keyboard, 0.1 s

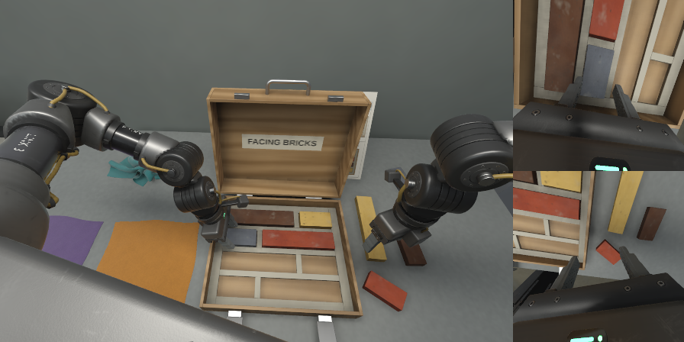R 288 526 216, 0 100 0, 94 0 34, 74. L -71 651 286, 31 95 -4, -7 -1 -100, 56. Base. Head 17 52. Camera 707, 0 78 62, 100 0 0

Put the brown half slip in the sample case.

L> a7 r15 s1 j1 z3
